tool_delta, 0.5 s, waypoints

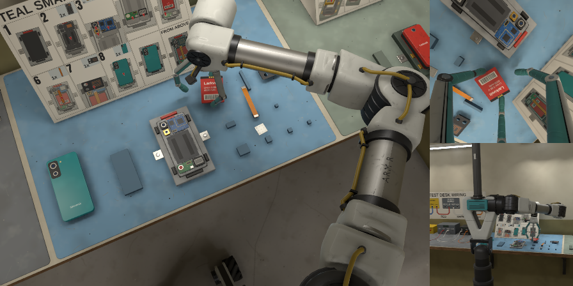R -38 958 513, -10 99 -1, -54 -5 84, 81, tips 0 -48 199, 37 21 199, -42 25 200. Base. Camera 993, -1 93 36, 100 1 0

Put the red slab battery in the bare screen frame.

R597438493503501472485t500504500i499500500m504494499 B500500500
